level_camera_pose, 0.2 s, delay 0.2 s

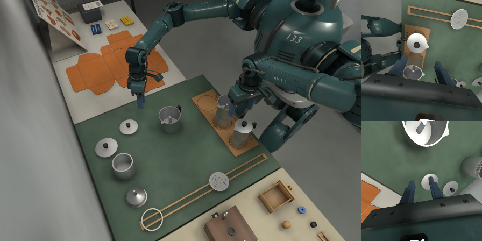R -164 780 639, 0 97 -25, -1 -25 -97, 35. L 214 677 525, 0 100 0, -91 0 -42, 70. Base. Camera 1674, 0 82 58, 100 0 0
R459695410500597475499475403035 L553669381500600500409500458070 B500500500

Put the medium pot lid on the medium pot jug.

R444704398482598494523499403035 L556667373500600500464500407070
